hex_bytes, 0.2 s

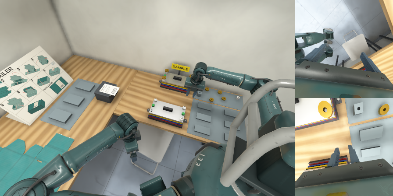R 294 708 612, 0 100 2, 95 0 -31, 29. L -60 656 250, 0 100 0, -30 0 95, 110. Base. Camera 1654, 2 77 63, 100 -2 0

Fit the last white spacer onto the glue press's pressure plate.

8FFA1684E800800800BD0800800800800800800000800800800
